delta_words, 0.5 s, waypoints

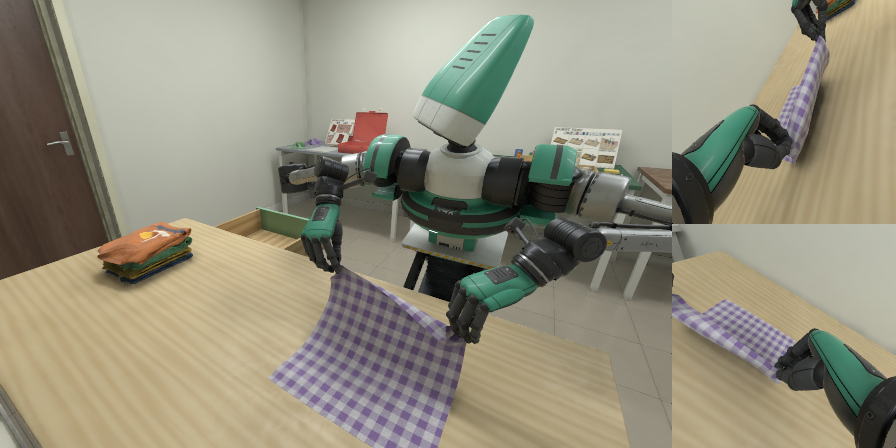R -2 347 596, 23 97 -10, -46 2 -89, 0, tips 14 43 124, 21 53 126, 4 50 126, -13 47 122, -27 49 110. L 225 377 436, -18 98 1, 98 17 10, 0, tips 16 -49 120, 21 -56 125, 4 -55 125, -13 -51 121, -27 -53 109. Base. Camera 1286, 0 38 92, 100 1 0

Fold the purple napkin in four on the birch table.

R left 10 down 19 near 10 tipaway 1 tipright 1t502515494i499489496m500496498r500500500l500500500 L left 4 down 18 near 6 tipaway 1t501492497i499510496m500504498r500500500l500500500 B500500500
